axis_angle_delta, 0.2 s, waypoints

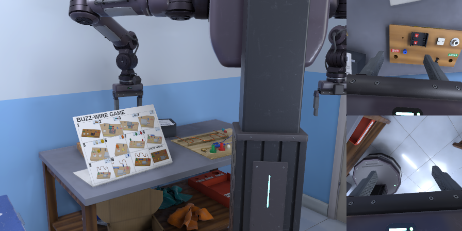R 388 -332 160, 0 0 -100, 0 -100 0, 110. L 392 451 142, -1 0 -100, -51 86 0, 80. Base. Camera -953 162 459, 97 8 -23, 8 -100 0

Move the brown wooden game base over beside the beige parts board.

right position: 0.0 0.0 0.0
left position: -1.7 2.6 -4.4; rotation: 0.11 -0.99 0.00 0.1; gripper: 6.5
base: 0.0 0.0 0.0
